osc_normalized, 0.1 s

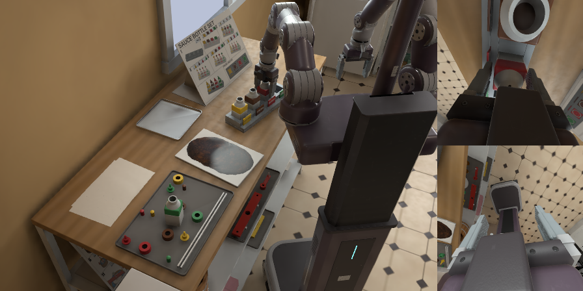R 336 -101 261, 0 0 -100, 0 -100 0, 94. L 526 188 74, 0 1 -100, 75 66 1, 68. Base. Camera -969 575 1165, 73 -9 -68, -12 -99 0

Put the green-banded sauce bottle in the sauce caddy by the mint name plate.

[0.000, 0.000, 0.000, 0.000, 0.000, 0.000, -1.00, 0.000, -0.001, 0.016, 0.000, 0.000, 0.000, -0.46, 0.000, 0.000, 0.000]
